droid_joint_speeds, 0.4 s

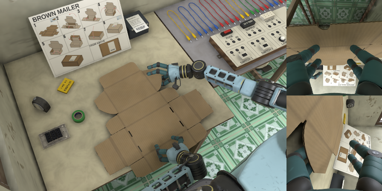R joints 43 11 -45 43 115 -32 -88, 669 -21 59, 56 76 -34, 20 27 94, 66, tips 19 -41 131, 19 41 131, -19 41 131, -19 -41 131. L joints 30 49 -90 135 -13 -83 -1, 350 116 45, 68 -4 -73, 5 100 0, 65, tips 19 42 131, 19 -40 131, -19 -39 131, -19 40 131. Torso joints 757. Base. Camera 94 435 1098, 42 -30 -86, -53 -85 3

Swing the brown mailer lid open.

[0.00, 0.00, 0.00, 0.00, 0.00, 0.00, 0.00, 0.41, 0.000, 0.001, 0.002, 0.000, 0.000, 0.000, 0.000, 0.000, 0.000, 0.000, 0.000, 0.000, -0.01, 0.19, 0.00, -0.12, -0.37, 0.26, 0.18, 0.58, 0.000, -0.016, 0.002, 0.000, 0.020, -0.001, 0.000, 0.020, -0.001, 0.000, -0.020, -0.001, 0.000, 0.000, 0.000, 0.000]
